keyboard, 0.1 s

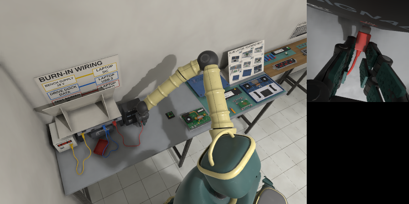R -50 1269 798, -7 99 13, 89 0 45, 19. Base. Camera 1325, 2 79 62, 100 -3 0

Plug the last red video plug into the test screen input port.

> a1 w2 x19
